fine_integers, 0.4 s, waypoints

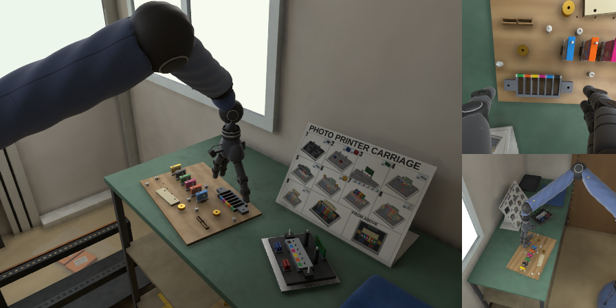R 210 -1017 82, -1 1 -100, 100 7 -1, 152, tips 0 -92 177, 15 90 178, -15 91 178. Base. Camera -691 -567 736, 79 -39 -47, -45 -89 -1
20968,-101681,8232,-21367,-22863,55,15230,0,-9176,17666,1517,9032,17789,-1517,9069,17812,0,0,0

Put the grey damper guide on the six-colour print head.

21100,-101609,5940,-21131,-23214,143,15230,0,-9169,17670,1517,8973,17765,-1517,8990,17772,2,-6,4
